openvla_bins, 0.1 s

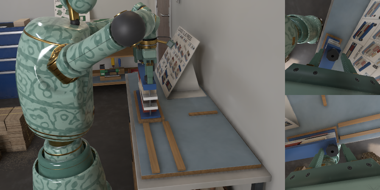R 25 -67 1114, 4 92 40, 11 39 -91, 57. L 2 -168 1348, 4 92 39, 97 -13 21, 57. Base. Camera 572, -5 -92 -39

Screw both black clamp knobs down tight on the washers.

127 128 128 128 127 128 132 128 127 128 128 128 128 133 128 128 128
